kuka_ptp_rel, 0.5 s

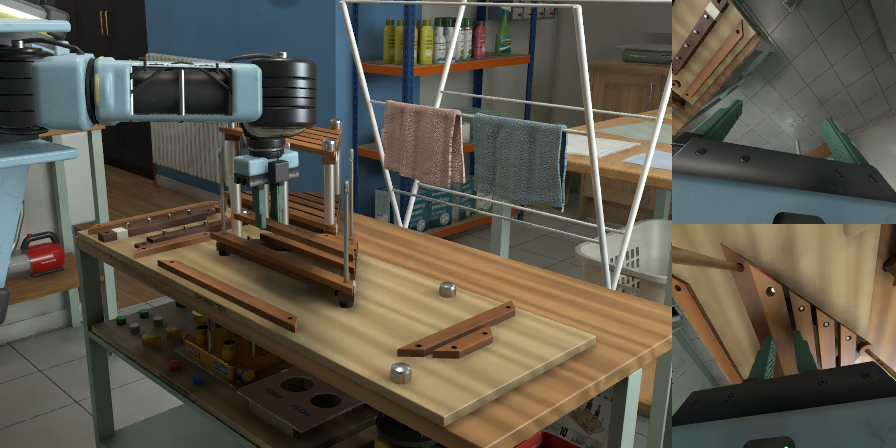R joints 108 42 -100 99 -94 80 -26, 501 -218 98, 0 -1 -100, 99 -11 0, 25. L joints 129 71 -94 115 101 -100 75, 409 368 273, 0 1 -100, -50 87 0, 110. Torso joints 461. Base. Camera -451 -1232 510, 71 64 -29, 67 -75 0

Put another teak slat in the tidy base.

R: PTP_REL {A1 -1.59, A2 -0.32, A3 -0.57, A4 -0.72, A5 -1.30, A6 -1.46, A7 -0.09}
R: GRIP(0.0)
